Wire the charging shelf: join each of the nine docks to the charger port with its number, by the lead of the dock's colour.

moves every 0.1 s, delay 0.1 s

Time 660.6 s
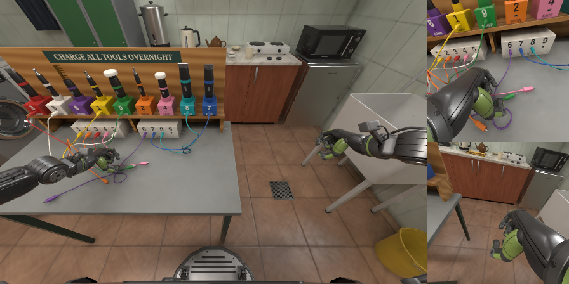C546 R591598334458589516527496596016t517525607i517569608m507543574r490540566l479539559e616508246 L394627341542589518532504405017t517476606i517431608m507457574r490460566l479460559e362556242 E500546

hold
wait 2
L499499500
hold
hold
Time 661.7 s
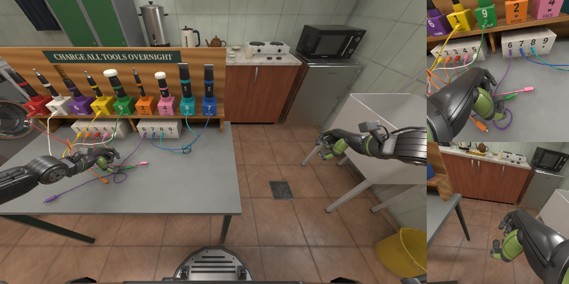C546 R591598334458589516527496596016t517525607i517569608m507543574r490540566l479539559e616508246 L394627341542589518532504405036t516487614i515415619m507457574r490460566l479460559e362556242 E500546

Lt500507507i500498503
Lt499502502
L505499498499500500500
L513499495497500499500
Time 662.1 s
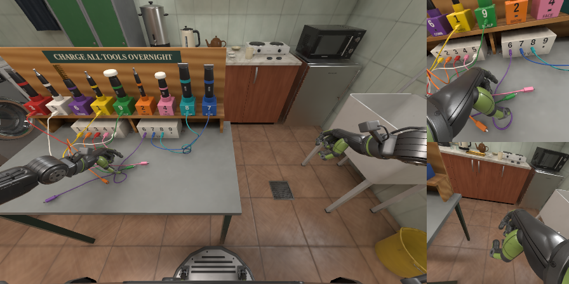C546 R591598334458589516527496596016t517525607i517569608m507543574r490540566l479539559e616508246 L394627341542589518532504405048t516496625i515410625m507457574r490460566l479460559e362556242 E500546

L520499493495500498500
L523499493494500498500
L524499492494500498500
L524499492494501498500
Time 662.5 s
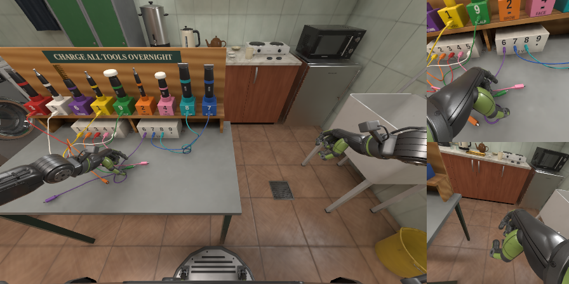C546 R590598334458589516527496596016t517525607i517569608m507543574r490540566l479539559e616508246 L403627338545589512532496405048t515496625i515410625m507457574r490460566l479460559e363557243 E500546

L523500492494501498500
L520502493495500498500
L513505495497500499500
L506509497
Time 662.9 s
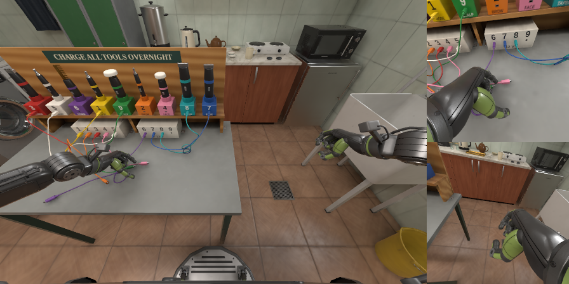C546 R590598334458589516527496596016t517525607i517569608m507543574r490540566l479539559e616508246 L412627335547588504531488406048t515496625i515410625m507457574r490460566l479460559e363558246 E500546

L502512499499500500500
L501512499
L499509503
L496503509
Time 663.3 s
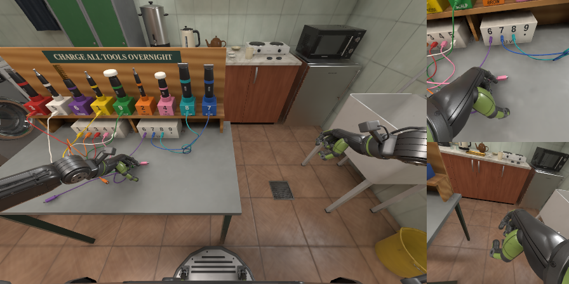C546 R590598334458589516527496596016t517525607i517569608m507543574r490540566l479539559e616508246 L413633335547588503531487406048t515496625i515410625m507457574r490460566l479460559e363560248 E500546

L494500512
L493499513
L493499513
L494499513
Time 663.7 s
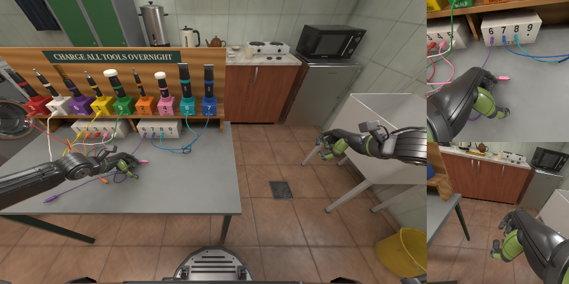C546 R590598334458589516527496596016t517525607i517569608m507543574r490540566l479539559e616508246 L411633340547588503531487406048t515496625i515410625m507457574r490460566l479460559e364561251 E500546

L495494509
L498485502
L495482497502499501500t501496496i500507490
L487486495505498502500t501490488i501511482
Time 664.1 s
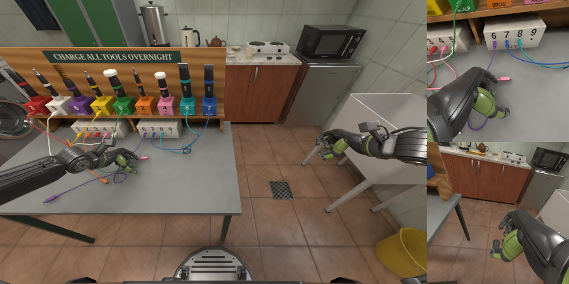C546 R590598334458589516527496596016t517525607i517569608m507543574r490540566l479539559e616508246 L409629343547588504531487406048t515496625i515411625m507457574r490460566l479460559e364560251 E500546

L480492495507496502500t500489483i501510484
L477496496508495503500t500491486i501509491
L478498496508496503500t500491492i500503498
L481498497507497503500t500498497i501505499
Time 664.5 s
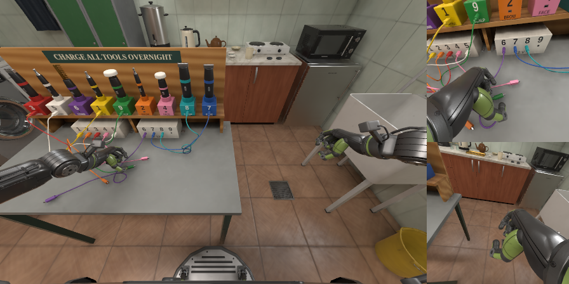C546 R591598334458589516527496596016t517525607i517569608m507543574r490540566l479539559e616508246 L400626342543589516537499407028t516483608i516425608m507457574r490460566l479460559e363557244 E500546

L487499497505498502500t500496499i500501500
L494499498t500494498i501508497m500500499r500500499l500500499
L499499500500499500500t500497500i500502500m500500501r500500501l500501500
Lt501494498i501508497m500500499r500500499
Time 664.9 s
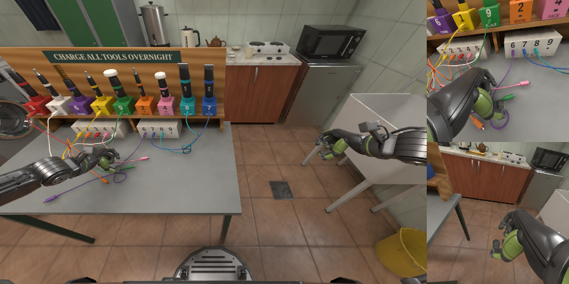C546 R591598334458589516527496596016t517525607i517569608m507543574r490540566l479539559e616508246 L395626341540589522540505408019t516477606i517430606m507457573r490460565l479460559e362556242 E500546

Lt502486496i503515495m500500497r500500497l500500498
Lt500499500i500502500m499500500r500499500l501500500
Lt501493498i501505499m500500499r500500499l500499499
L500499499t500508503i498490504m500500502r500500502l500500502
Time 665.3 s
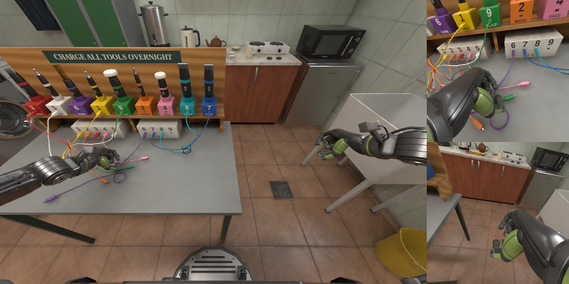C546 R591598334458589516527496596016t517525607i517569608m507543574r490540566l479539559e616508246 L395626341540589522540504408007t517469604i519439605m506457572r490460564l479461558e362557242 E500546

Lm500500502
hold
hold
hold
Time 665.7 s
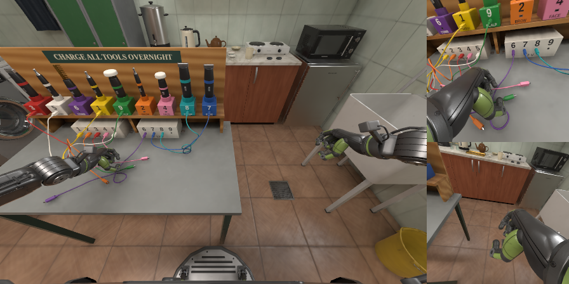C546 R591598334458589516527496596016t517525607i517569608m507543574r490540566l479539559e616508246 L395626341540589522540504408017t517475607i517431608m506457574r490460566l478461560e362557242 E500546

hold
hold
L506507501t500497499i500502499
L511516503t500491497i501509497m500500497r500500498l500500498
L513519504500501500500t500495499i501504499m500500499r500500499l500500499
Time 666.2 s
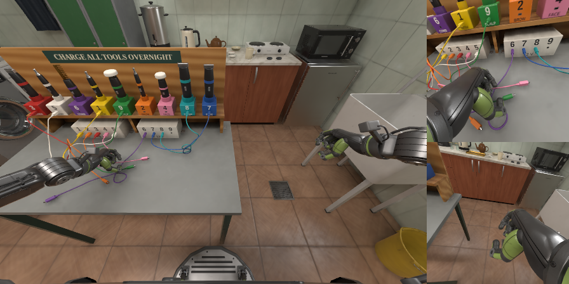C546 R591598334458589516527496596016t517525607i517569608m507543574r490540566l479539559e616508246 L397630342540589522540504408013t517473606i517433607m506457574r490460566l478461559e363558244 E500546

L512518503t501490497i502510497m500500497r500500498l501500498
L508515501t500504502i499497502m500500502r500500501l501500501
L504511500i499496502
L501510500e501501507
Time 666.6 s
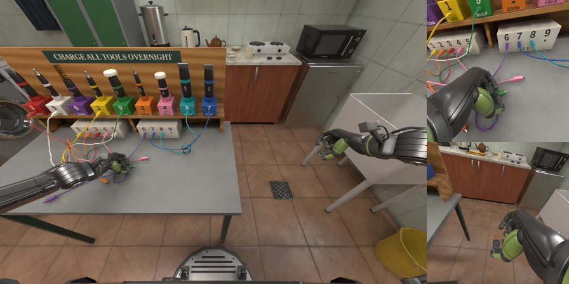C546 R590598334458589516528496596016t517525607i517569608m507543574r490540566l479539559e616508246 L401637343540589521539504408009t518470606i518436607m506457574r490460565l479461559e364562248 E500546

L500509500e501501505
L500505500
hold
hold
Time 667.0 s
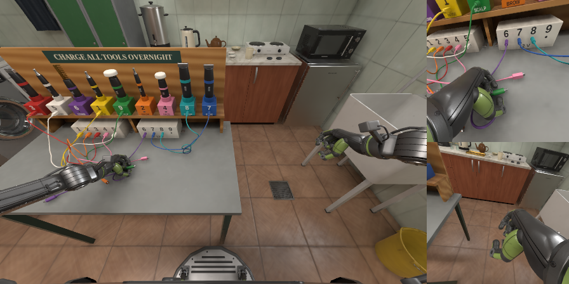C546 R590598334458589516527496596016t517525607i517569608m507543574r490540566l479539559e615508246 L401639343540589522539505408012t518472606i517433608m506457574r490460566l479461559e364562249 E500546

hold
Lt499501501
Lt499496501i500505500
L500501500
Lt500496501i501505500
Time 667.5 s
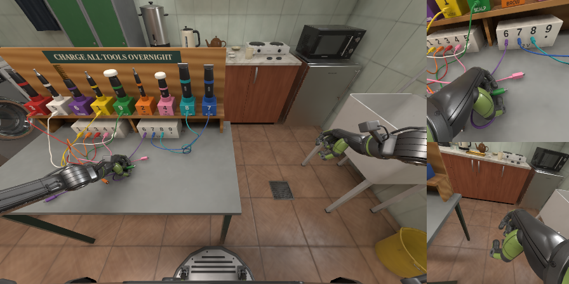C546 R590598334458589516527496596016t517525607i517569608m507543574r490540566l479539559e615508246 L401639343540589522539504408009t518470606i518437608m506457574r490460566l479461559e364562249 E500546

Li501505500
Li501505500
Lt499498500i500505500
Lt499497500i500505500
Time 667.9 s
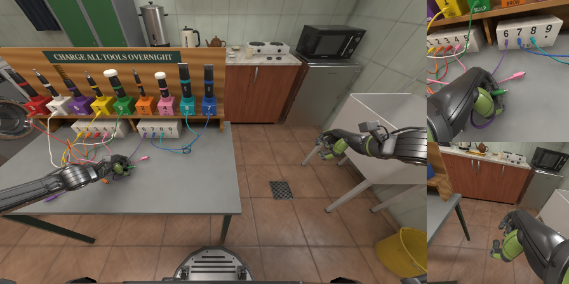C546 R590598334458589516528496596016t517525607i517569608m507543574r490540566l479539559e615508246 L401639343540589522539505408004t518468606i519442608m506457574r490460566l479461559e364562249 E500546

Lt499499500i500501500
Lt500492496i502509495m500500498r500500499l500500499
Lt501483491i503516489m500500497r500500497l500500497
L500500500t503478487i505521485m500500497
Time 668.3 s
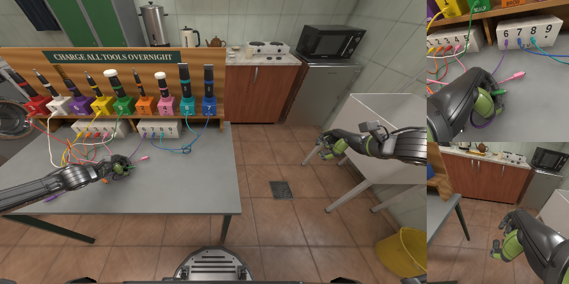C546 R590598334458589516527496596016t517525607i517569608m507543574r490540566l479539559e615508246 L401639343540589522539505408001t518466606i519444607m506457573r490460565l479461558e364562249 E500546

L500493499t502478487m500500497r500500497
L500485499i504520486m500500497r500500497l501499498
L500476500t502482489i504517489m500500497l501499498
L500469500t501486492i503514492m500500497r500500497l501499498
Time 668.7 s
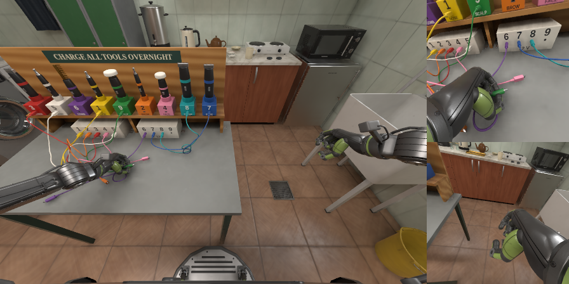C546 R591598334458589516527496596016t517525607i517569608m507543574r490540566l479539559e616508246 L401634343540589522539504408000t518465606i519444608m506457569r490460561l479460555e363560247 E500546

L501462500t501490495i502510495m500500497r500500497l500500498
L501458500m500500497l500500498
L503454501500498500500m500500497r500499497l500500498
L507453501500494500500
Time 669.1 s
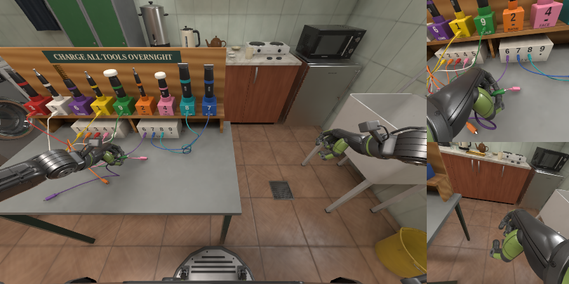C546 R591598334458589516527496596016t517525607i517569608m507543574r490540566l479539559e616508246 L402616344540589522541505409000t518466606i519444608m506457565r491460558l479460553e362556243 E500546

L514466503500489501500i502511494m500499498l500499499
L521482506499484501500t501487493i502513493r499499499l500499499
L523493507499482501500t501485491i502515491m500499499
L522497507499482501500t502482489i502516489m500499499r499498499l500499499
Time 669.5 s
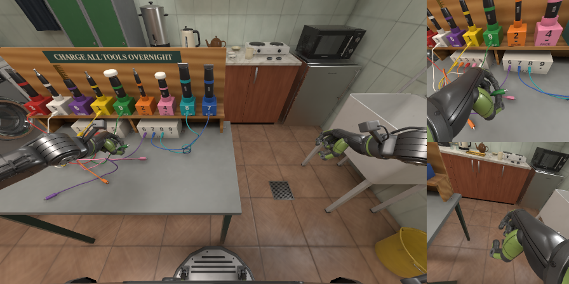C546 R590598334458589516528496596016t517525607i517569608m507543574r490540566l479539559e616508246 L409606346533590529559504420001t518466607i520444608m506456563r490458556l479459551e363557249 E500546

L522499507499482501500t503480488i503518487e510508538
L523499506500481501500t502482489i503516489e513508541
L523499506500481501500t502487492i503513492m500500499r500499499e517510543
L522500506499482501500t502487493i503512493e522511544
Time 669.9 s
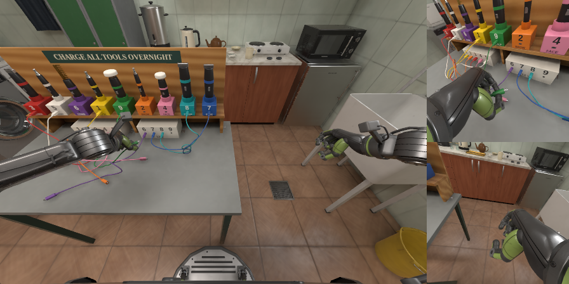C546 R590598334458589516528496596016t517525607i517569608m507543574r490540566l479539559e616508246 L419606349523590537579505439001t518466606i519444608m506455562r490457556l478458551e369561266 E500546

L522499506498481501500t501488493e524508544
L522499506498481501500t501489494i502510494
L522499506499482501500
L522499506499482500500m500500501
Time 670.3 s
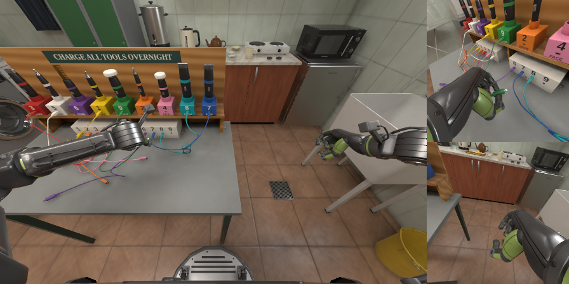C546 R590598334458589516528496596016t517525607i517569608m507543574r490540566l479539559e615508246 L428606352512591540593504464001t518466606i519444608m506455562r490457555l478458551e381565285 E500546

L522500506499481500500
L521502508498482501500e536503532
L520511512498483500500e537501529
L518521517499485500500e534503523
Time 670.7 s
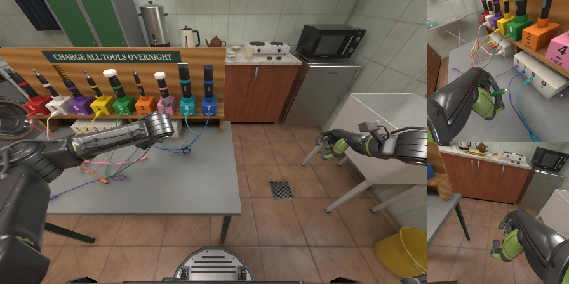C546 R590598334458589516527496596016t517525607i517569608m507543574r490540566l479539559e615508245 L437608357501592540599503491001t518466606i519444608m506455563r490457555l478458551e396567299 E500546

L510531522500491500500t501488493i502511493e527508515
L503535525
L499533525t501486492i501514492
L498528524t503483490i498515490
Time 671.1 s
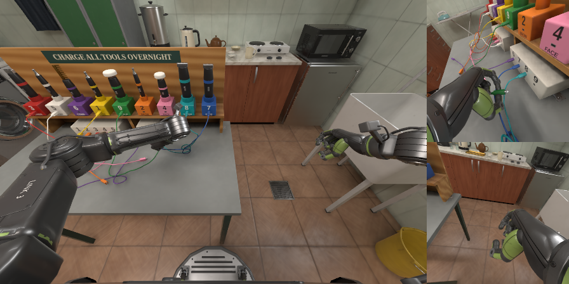C546 R590598334458589516528496596016t517525607i517569608m507543574r490540566l479539559e615508245 L440623367497592539600504499000t516466606i524445607m506455563r490457555l478458551e407572303 E500546

L498521521t504481489i498516489
L499515516t505479487i502519487
L499507508t505477485i504520485
Lt505479487i504519487
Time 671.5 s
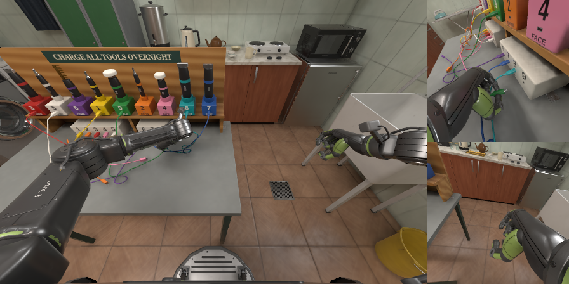C546 R590598334458589516528496596016t517525607i517569608m507543574r490540566l479539559e615508245 L440630374497592539600504499001t517465606i519445608m506455563r490457555l478458551e412575305 E500546

Lt503483490i503515490m500500499
L499499499t502488494i502511494m500499498r500499499l500499499
Lt502489495i502510495m500500499
Lt502489494i501510494r499500500
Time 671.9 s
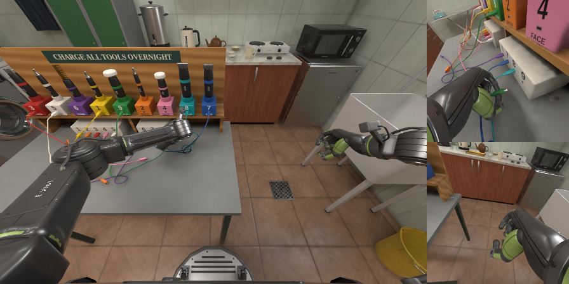C546 R590598334458589516528496596016t517525607i517569608m507543574r490540566l479539559e615508245 L440630375497592539600503499002t518466607i521445608m506454561r490456555l478457550e412575305 E500546

Lm500500501r500500501l500501501
hold
hold
L498500509501499500500
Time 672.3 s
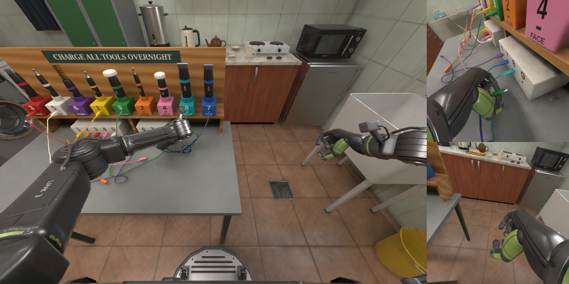C546 R590598334458589516527496596016t517525607i517569608m507543574r490540566l479539559e615508245 L440630375497592539600503498002t518466607i520445608m506455562r490456556l478458551e412575305 E500546

L498501519503498500500
L499501522504498500500
L499501520503498500500l501500500e516498506
L498500513
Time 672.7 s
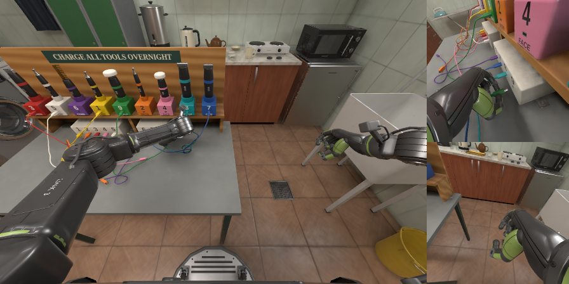C546 R590598334458589516528496596016t517525607i517569608m507543574r490540566l479539559e615508245 L439631384496590543600504502002t518466607i520445608m506454562r490456556l478458551e418575307 E500546

L498498507501499500500t502488493i501511493r500501500
L500497502t502489494i501510494
L501497501
L501499502t503487493i500513492
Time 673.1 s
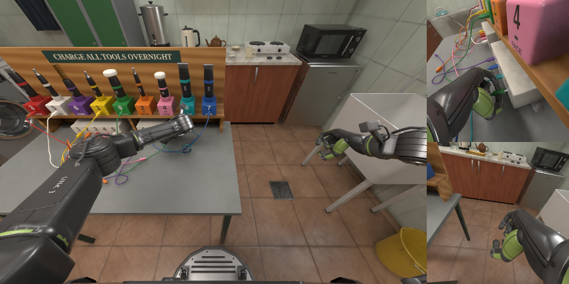C546 R590598334458589516527496596016t517525607i517569608m507543574r490540566l479539559e615508245 L439631386496590543600504503002t518466606i519444608m506454562r490457556l478458551e420575308 E500546

L499501501i502512493
L498500502
L498498503t502485492i503514491
L499497502t503483490i504516489
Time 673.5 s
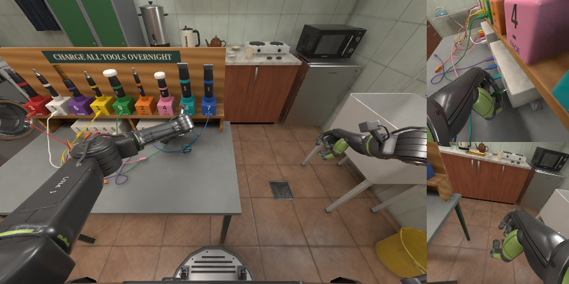C546 R590598334458589516527496596016t517525607i517569608m507543574r490540566l479539559e615508246 L439631386496590543600504502001t518466606i519444608m506454562r490457556l478458551e420575308 E500546

Lt503481489i504518488
Lt504479487i505520486
Lt504478486i505520485
L499498502t504475483i506523482
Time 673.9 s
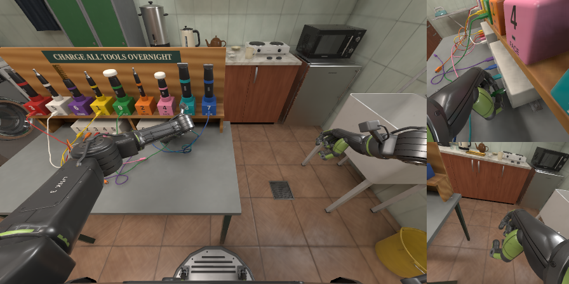C546 R590598334458589516527496596016t517525607i517569608m507543574r490540566l479539559e615508246 L439631386496590543600504502001t518465606i519444608m506454562r490457556l478458551e420575308 E500546

L499497503501497500500t505471478i507526477
L500496504501495500500t505470478i507527477
L501496506500493500500t505470477i507528476
L500495508501493499500
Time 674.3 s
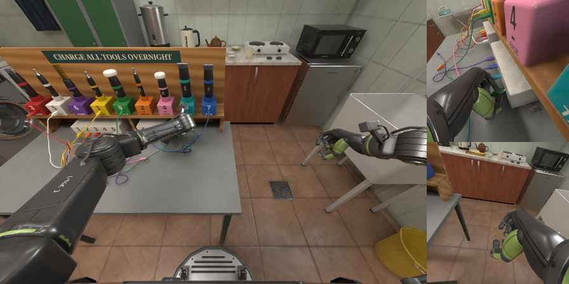C546 R590598334458589516528496596016t517525607i517569608m507543574r490540566l479539559e615508246 L440631387493590542600504509000t517464606i518443608m506454562r490457556l478458551e424575309 E500546

L498496509501498499500
L497497510501503500500
L497499510501500500500
L498500509501495500500
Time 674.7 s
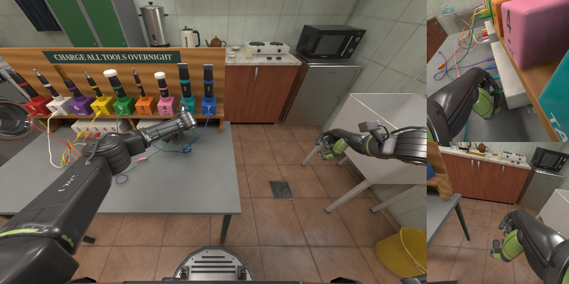C546 R590598334458589516528496596016t517525607i517569608m507543574r490540566l479539559e615508246 L440631389493590543599503511000t515463605i518442608m506454562r490457556l478458551e427575310 E500546

L500499508501492500500
L501499509500492500500
L500499509500498500500
L498499508500505500500
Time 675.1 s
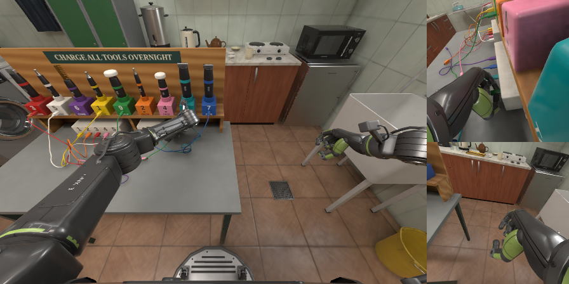C546 R590598334458589516528496596016t517525607i517569608m507543574r490540566l479539559e615508247 L440631390489590542598503519000t513462605i518441608m506454562r490457556l478458551e433575311 E500546

Lt509474479i508531475
hold
hold
hold
L499499505501501500500
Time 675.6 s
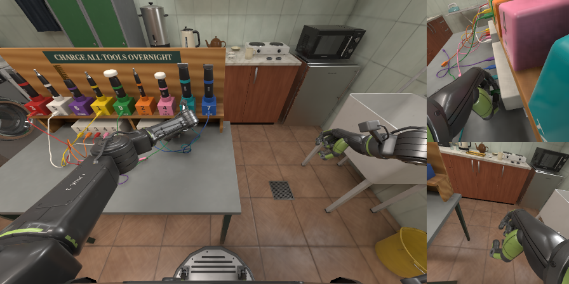C546 R590598334458589516527496596016t517525607i517569608m507543574r490540566l479539559e615508247 L440631390490590542599504516000t512462604i518441608m506454562r490457556l478458551e431575311 E500546

L498499502501502500500
L497499501500504500500
L497499500499505500500
L497499499500504500500
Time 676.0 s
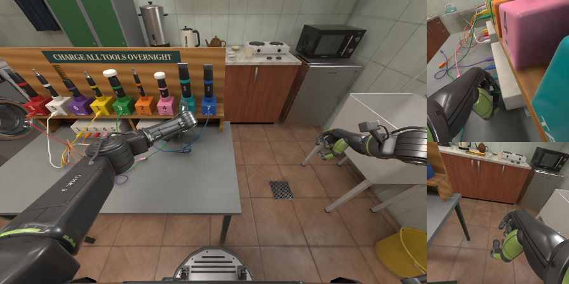C546 R590598334458589516527496596016t517525607i517569608m507543574r490540566l479539559e615508246 L440630389492590543599504511000t513462605i518442608m506454562r490457556l478458551e427575310 E500546

L497499499
hold
hold
L498498499t504485491i504518490
Lt499500500i500501500
